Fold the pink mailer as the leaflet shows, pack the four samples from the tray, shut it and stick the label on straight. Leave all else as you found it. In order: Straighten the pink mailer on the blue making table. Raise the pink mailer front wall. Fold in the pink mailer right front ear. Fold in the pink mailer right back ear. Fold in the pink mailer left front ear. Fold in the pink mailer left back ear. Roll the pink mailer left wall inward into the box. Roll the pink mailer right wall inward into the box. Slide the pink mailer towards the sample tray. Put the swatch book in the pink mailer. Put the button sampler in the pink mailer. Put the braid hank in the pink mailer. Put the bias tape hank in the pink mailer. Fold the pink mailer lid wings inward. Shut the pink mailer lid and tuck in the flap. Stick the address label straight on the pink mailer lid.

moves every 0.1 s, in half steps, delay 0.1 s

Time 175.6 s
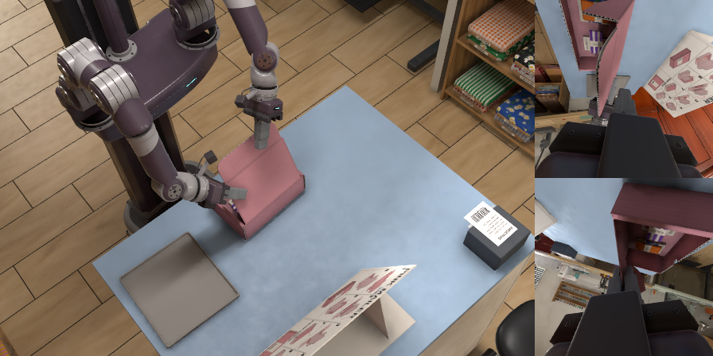C555 R460854483571565528435544562009e399755489 L472828500488584448569469435000e450731571

hold
hold
hold
L499500501
hold
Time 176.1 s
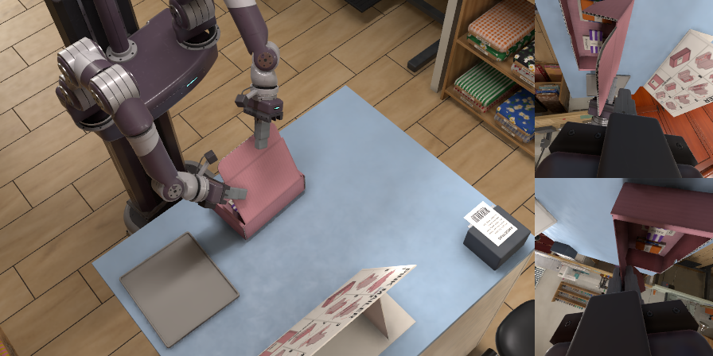C555 R460854483571565528435544562009e399755489 L472828500488584447569469435000e450731571

hold
hold
L486510517506506503530
L474522528511510506540
L483526517513508510540
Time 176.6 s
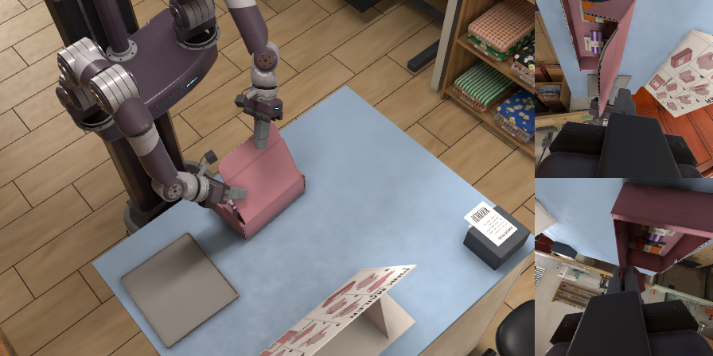C555 R460854483571565528435544562009e399755489 L471829501486585449568471433000e450731571

R500500500 L496528501514504512540
L501538499514500512532
L494548506514500514500
L494550506512500513500
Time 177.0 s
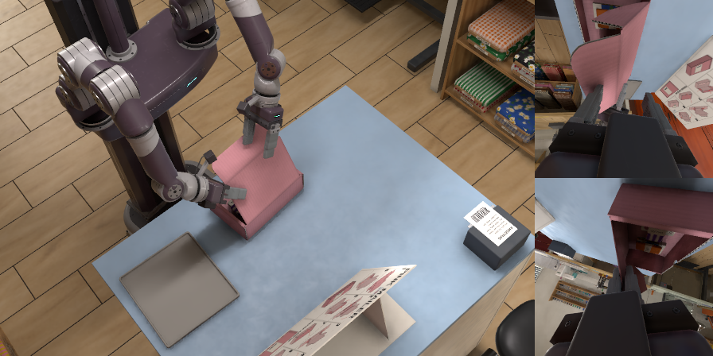C555 R460855483570565528434545561009e399755489 L470835502478588458568483428071e454734566

L497550503513500510500
L496544504511500509500
L494536508507500507483
L499526504499500499500
